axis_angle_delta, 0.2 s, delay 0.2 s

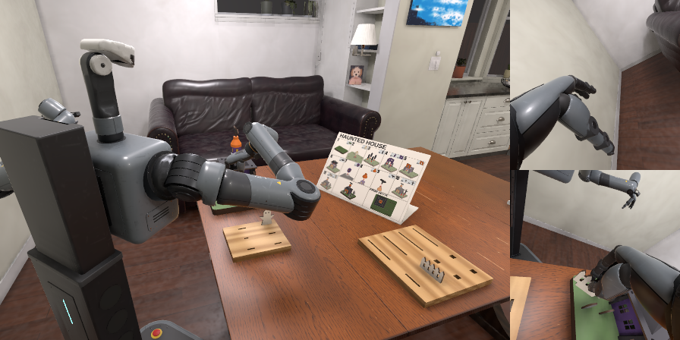R 451 -117 172, -2 10 -99, -24 97 10, 0, tips 16 40 123, 24 55 125, 6 54 124, -14 43 56. L 296 740 273, 11 32 -94, -31 -89 -34, 96, tips 17 13 122, 29 -106 123, 6 -107 125, -18 -107 121. Base. Camera -397 -650 673, 81 42 -42, 46 -89 1

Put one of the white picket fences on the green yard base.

right position: 0.7 6.9 -2.7; rotation: 0.01 -0.02 1.00 17.5; thumb: 0.5 3.3 -1.7; index: -0.2 -2.1 -1.0; middle: 0.0 -1.6 -0.9; ring: 0.0 0.0 0.0
left position: 0.1 0.0 0.0
base: 0.0 0.0 0.0
